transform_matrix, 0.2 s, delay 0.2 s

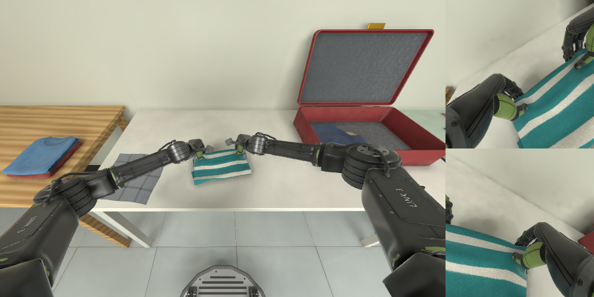R 637 -73 57, 15 20 -97, 99 0 15, 11, tips 16 35 124, 21 60 126, 4 61 125, -13 55 122, -28 56 109. L 602 97 60, 16 -19 -97, -99 1 -16, 12, tips 18 -35 124, 21 -63 126, 3 -61 126, -13 -57 122, -28 -58 109. Base. Head 0 46. Camera 105 0 625, 69 0 -72, 0 -100 0
right matrix: -0.029 0.988 0.150 0.637 0.980 -0.001 0.200 -0.073 0.198 0.152 -0.968 0.057; gripper: 0.011; thumb: 0.016 0.035 0.124; index: 0.021 0.060 0.126; middle: 0.004 0.061 0.125; ring: -0.013 0.055 0.122; little: -0.028 0.056 0.109
left matrix: -0.037 -0.986 0.159 0.602 -0.981 0.006 -0.192 0.097 0.189 -0.164 -0.968 0.060; gripper: 0.012; thumb: 0.018 -0.035 0.124; index: 0.021 -0.063 0.126; middle: 0.003 -0.061 0.126; ring: -0.013 -0.057 0.122; little: -0.028 -0.058 0.109
base: 0.000 0.000 0.000
head: 0.001 0.801

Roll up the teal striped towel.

right matrix: -0.032 0.986 0.161 0.639 0.980 -0.001 0.199 -0.074 0.197 0.164 -0.967 0.057; gripper: 0.008; thumb: 0.015 0.036 0.124; index: 0.021 0.058 0.125
left matrix: -0.039 -0.985 0.167 0.603 -0.981 0.006 -0.192 0.098 0.189 -0.171 -0.967 0.061; gripper: 0.000; thumb: 0.015 -0.036 0.124; index: 0.021 -0.060 0.125; middle: 0.004 -0.059 0.125; ring: -0.012 -0.056 0.122; little: -0.028 -0.057 0.109
head: 0.001 0.799
